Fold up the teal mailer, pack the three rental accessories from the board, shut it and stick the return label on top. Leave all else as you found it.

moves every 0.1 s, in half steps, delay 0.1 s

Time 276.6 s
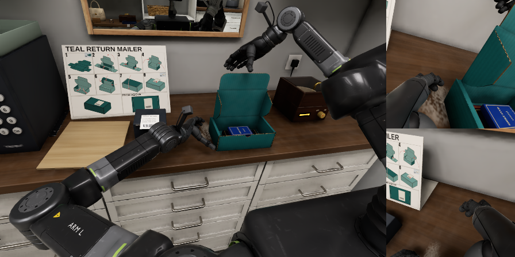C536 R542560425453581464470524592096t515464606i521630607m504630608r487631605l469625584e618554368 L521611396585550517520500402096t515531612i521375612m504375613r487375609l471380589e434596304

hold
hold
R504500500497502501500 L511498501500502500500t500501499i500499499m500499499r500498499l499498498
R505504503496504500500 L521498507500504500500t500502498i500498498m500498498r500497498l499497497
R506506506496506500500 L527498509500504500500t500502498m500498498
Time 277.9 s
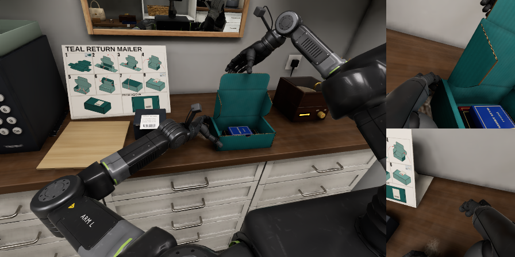C536 R543564428450577461475531592096t515464606i521630607m504630608r487631605l469625584e617555368 L529611399586550514516500401096t515529613i521376612m504376613r487377612l472382592e439598310

R501508498496500502500 L504498498t500499501i500500499m500498498r500501501l500499500
R501508498496500502500 Lt500502498
R502510497495500502500 Lt501501498i500503501m500501500r500501500l500500499
R503512490 Lt500496502i500504503r500504502l500502502
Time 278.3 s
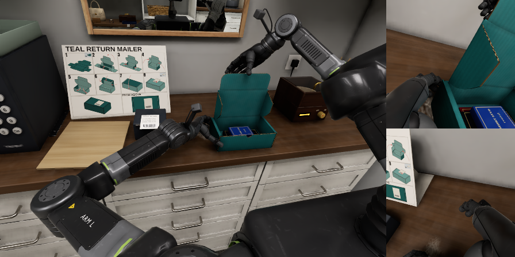C536 R543566427449575458475534591096t515464606i521630607m504630608r487631605l469625584e617555368 L529611399586550514516500401096t514527614i521377612m504376613r487379613l472384593e439598310

R504514484 Lt502495503i500504503m500504502
R504512481 Lt502497502m500502501r500503502l500501501
Lm500501501
Li500503502r500501501l500501501
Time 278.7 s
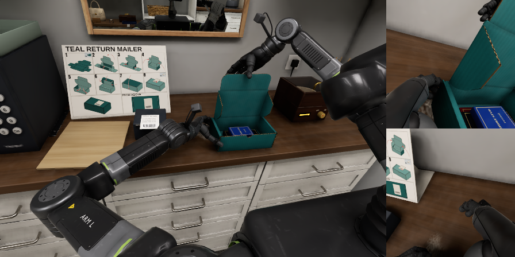C536 R544568425449575458475535591096t516463605i521630607m504630608r487631605l469625584e620557368 L529611399586550514516500401096t514523616i521380614m504380616r487383615l472386595e439598310

R501504498t498501501 Lt501498500m500501501r500501501l500501501
Lt500498501i500504503m500502502r500502501l500502501
Rt497501501 Li500505503r500502501l500502501
R501498498 L501498498t500498502r500502501l500501501
Lt500497502m500502501r500501501
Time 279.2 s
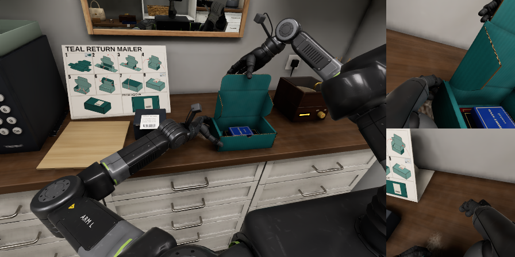C536 R544568425449575457475535590096t517463606i521630607m504630608r487631605l469625584e620558368 L529611399586550514516500401096t514522617i521380615m504381618r487385617l472389597e439598310

Lt500497501l500501501
Rt497501500 Lt500495502i500506503m500503501r500501501l500502501
Lt500494502i500507503
R503504495 L504498498t500493503i500507504m500503502r500502501
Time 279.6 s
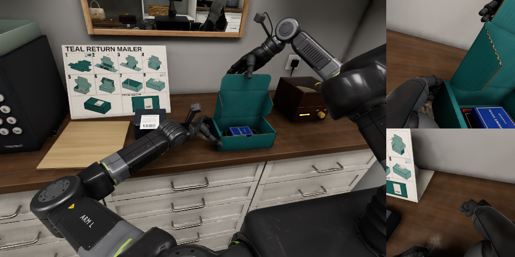C536 R543568425449575457475535590096t515463606i521630607m504630608r487631605l469625584e620557368 L528611399586550514516500401096t514522617i521381616m504382618r488386618l472390598e439598310

R506516481505500498500t498501501 Lt500492503i500507504m500504502
R508528470509498496500 L506498497t500491504i500508504l500500501
R510530466513498494500 Lt501489504i500509504m500504501l500501501
R507530472514496492500 Li500510504m500505501r500502501
